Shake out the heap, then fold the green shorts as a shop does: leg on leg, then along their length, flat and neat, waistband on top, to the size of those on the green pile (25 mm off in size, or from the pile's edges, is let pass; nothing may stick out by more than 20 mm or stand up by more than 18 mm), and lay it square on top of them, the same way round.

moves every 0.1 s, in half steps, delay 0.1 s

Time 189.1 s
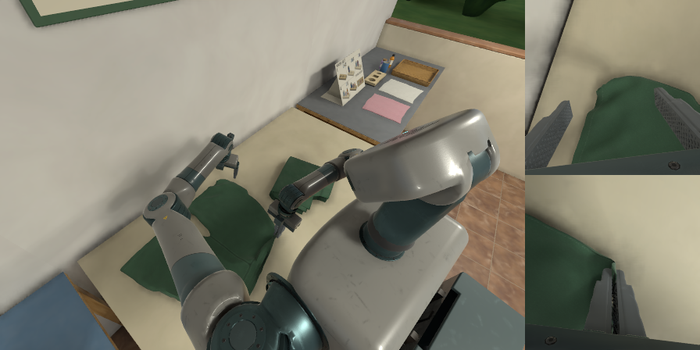C548 R529732367492600496576504435003e602669420 L463713435491595530598514485109e443645333

Re488542505 L501544498e502548501
Re492544500 L501540496e502544501
Re493542496 L501534496e502540501
R499500498e495536497 L499528498e502532501
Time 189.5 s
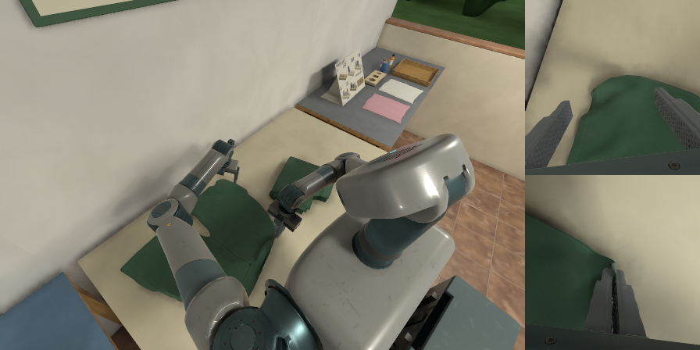C548 R529732367492600496576504435003e600676421 L463722435491595530598514485109e443653333

Re495528497 L499522498e502524501
hold
hold
hold
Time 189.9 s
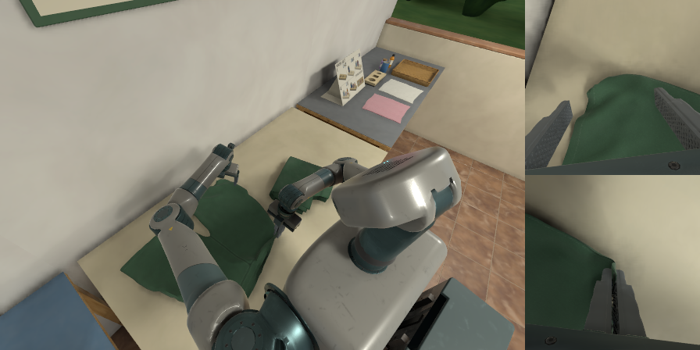C548 R528732367492600496576504435003e599681420 L463726435491595530598514485109e443658333

R501500496
hold
hold
L501498498501498498497
L501498498501492498497
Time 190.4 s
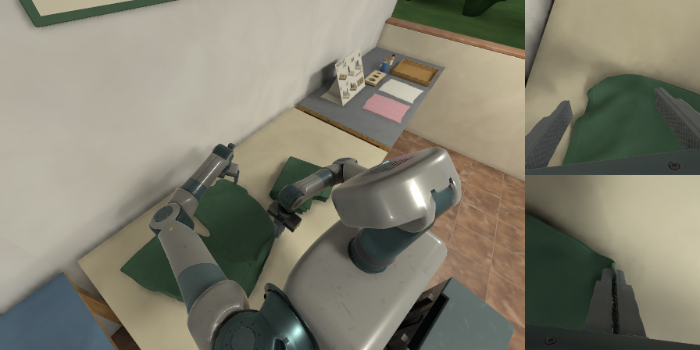C548 R528732367492600496576504435003e599682420 L463726435491595530598514485107e443658333

L500498500501482498495
L499498502501470496500
L499498504501462496494
L499498504502458494500
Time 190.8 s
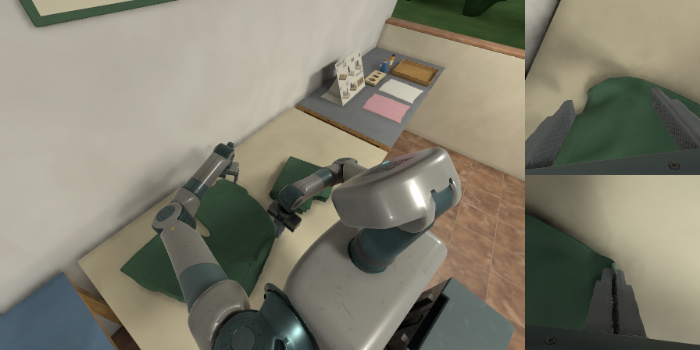C548 R528732367492600496576504435003e599682420 L463726436489595529599512498095e444658334

L498498506502458494494
L498496506502458494500
L497498505501458496494
L501498504501458496500
